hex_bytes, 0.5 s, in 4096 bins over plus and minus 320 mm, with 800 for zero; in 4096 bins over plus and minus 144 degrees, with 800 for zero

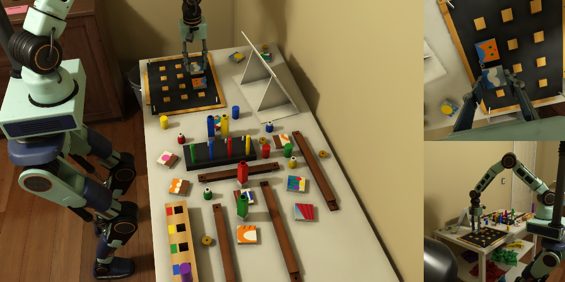R -96 874 1218, 0 100 -1, -99 -1 -17, 49. Base. Camera 1730, -3 73 68, 100 4 0

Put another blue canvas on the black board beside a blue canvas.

7FE800841800800800B34800800800
